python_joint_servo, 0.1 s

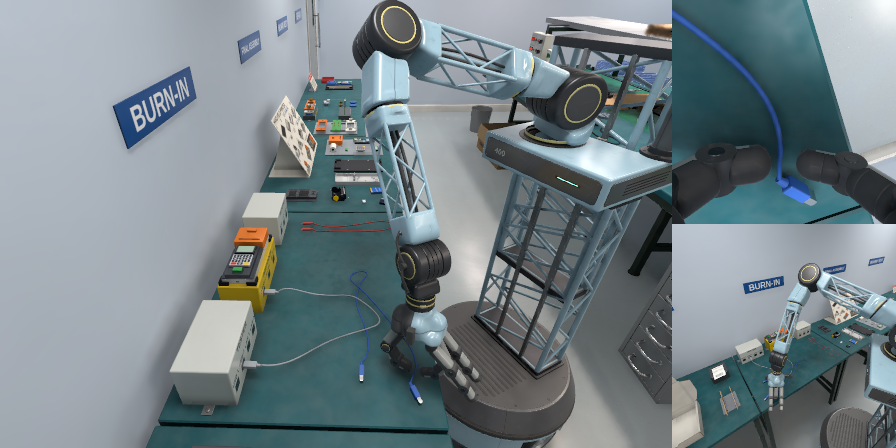R joints 17 69 41 114 -94 27 -34, 615 222 16, 8 19 -98, -60 80 10, 17, tips 0 -21 158, 30 123 158, 0 19 160, -30 124 157. Torso joints 661. Base. Camera 990 620 756, -35 -76 -55, -90 43 -2
arm.servo_j([0.296, 1.205, 0.717, 1.985, -1.643, 0.471, -0.594])
arm.gripper.move(0.017)
arm.move_thumb(0.000, -0.021, 0.158)
arm.move_index(0.030, 0.123, 0.158)
arm.move_middle(0.000, 0.019, 0.160)
arm.move_ring(-0.030, 0.124, 0.157)
torso.move(0.661)
base.move(0.000, 0.000, 0.000)

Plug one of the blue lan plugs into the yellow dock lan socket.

arm.servo_j([0.313, 1.181, 0.742, 1.988, -1.560, 0.468, -0.731])
arm.gripper.move(0.015)
arm.move_thumb(0.000, -0.020, 0.158)
arm.move_index(0.030, 0.125, 0.157)
